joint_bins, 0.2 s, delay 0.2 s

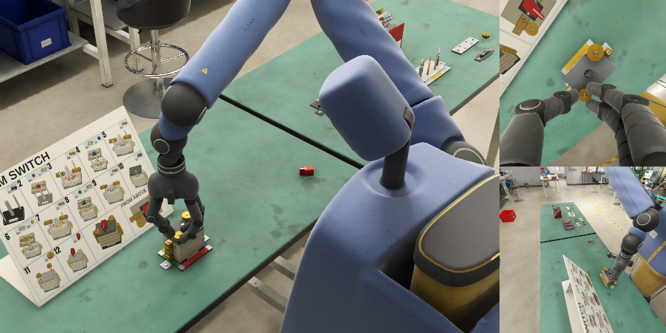R joints 128 7 -110 122 -57 24 -19, 516 131 104, 0 0 -100, -71 -71 0, 9, tips 0 -16 176, 15 15 177, -15 16 177. Torso joints 559. Base. Camera -477 835 1236, 57 -54 -62, -69 -73 0

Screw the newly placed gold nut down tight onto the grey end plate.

124 129 133 127 122 128 202 0 128 128 128 128 128 128 128 128 128 128 128 128 128
